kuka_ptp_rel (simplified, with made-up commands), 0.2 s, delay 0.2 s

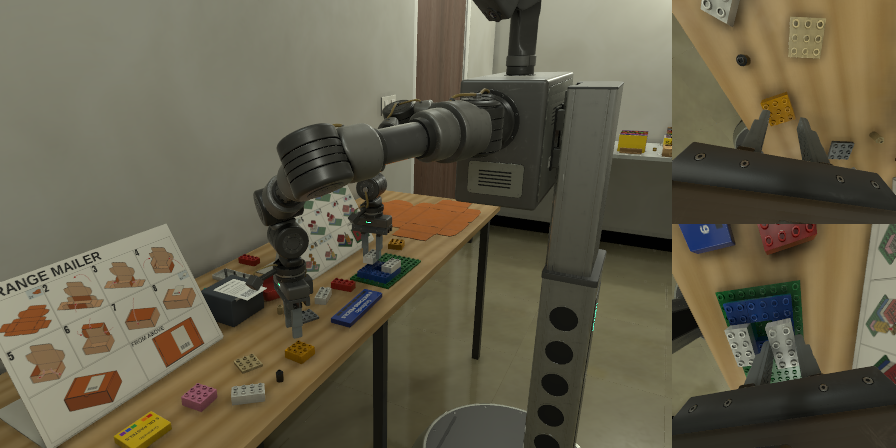R joints 83 -4 -111 92 -69 -7 92, 430 14 64, 0 0 -100, 100 7 0, 30. L joints 90 71 -121 111 -60 -10 1, 376 485 72, 0 -1 -100, 81 -59 0, 39. Torso joints 765. Base. Camera -220 1250 633, 50 -80 -32, -85 -52 -3

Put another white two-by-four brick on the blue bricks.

R: PTP_REL {A1 -0.22, A2 -0.78, A3 -0.07, A4 -1.33, A5 -0.13, A6 0.40, A7 -0.11}
R: GRIP(0.0)
L: PTP_REL {A1 -0.69, A2 1.61, A3 0.20, A4 -8.76, A5 0.92, A6 4.13, A7 -12.76}
